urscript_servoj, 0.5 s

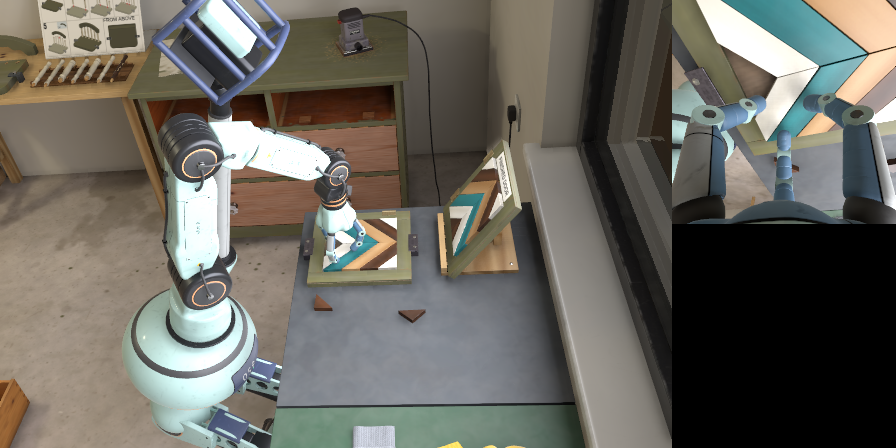R joints -47 -8 129 -11 50 83, 239 226 45, -3 2 -100, 86 -50 -3, 47, tips 0 -31 146, 28 16 146, -28 16 147. Torso joints 22. Base. Camera 767 -947 1226, -31 69 -65, 94 32 -11
servoj([-0.8135, -0.1317, 2.2431, -0.1924, 0.8740, 1.4484])
rq_move(170)
set_thumb([0.000, -0.031, 0.146])
set_index([0.028, 0.016, 0.146])
set_middle([-0.028, 0.016, 0.147])
set_torso([0.022])
set_base([0.000, 0.000, 0.0000])

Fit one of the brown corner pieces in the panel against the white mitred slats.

servoj([-0.7328, -0.2316, 2.2811, -0.1770, 0.9290, 1.2323])
rq_move(172)
set_thumb([0.000, -0.030, 0.147])
set_index([0.027, 0.016, 0.146])
set_middle([-0.027, 0.016, 0.147])
